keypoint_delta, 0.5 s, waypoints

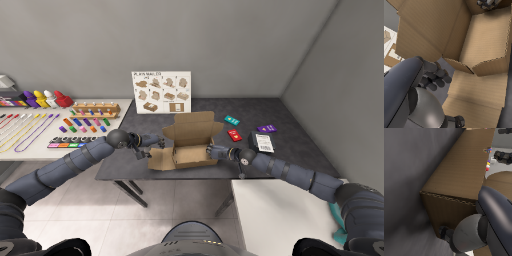R 125 642 406, -10 65 76, -99 2 -15, 4, tips 16 39 122, 19 58 125, 3 58 124, -13 58 121, -28 56 109. L -182 563 351, 2 100 1, -67 2 -74, 58, tips 15 -10 125, 21 -83 126, 4 -84 126, -12 -84 122, -28 -86 109. Base. Head 0 48. Camera 672, 0 74 67, 100 0 0

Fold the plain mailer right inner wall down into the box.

R504517499496491506505491507t504526487i500483493m501493497r500498499l500499500 L522516511546500484469501512t500500500m500500500r500500500l499500500 B500500500
